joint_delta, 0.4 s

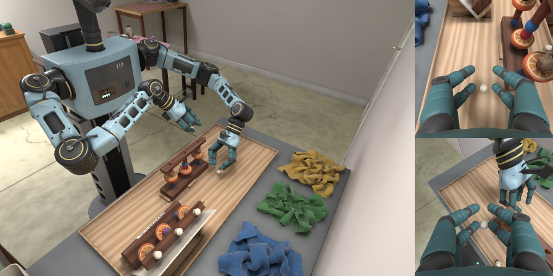R joints 68 17 -72 117 47 -78 133, 427 112 184, 43 51 -75, 76 -65 0, 12, tips 19 -14 131, 19 14 131, -19 15 131, -19 -16 132. L joints 67 35 -73 70 109 -66 23, 566 84 72, 0 -67 -75, -100 0 0, 29, tips 19 22 131, 19 -23 131, -19 -23 131, -19 23 131. Torso joints 662. Base. Camera 910 -486 736, -45 64 -63, 81 59 2

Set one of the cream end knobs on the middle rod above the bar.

R497662583527622537371500i500500499m500494498r500506497 L499500500499500501499499t500500500i500500500m500500501r500500500 T501 B500500500
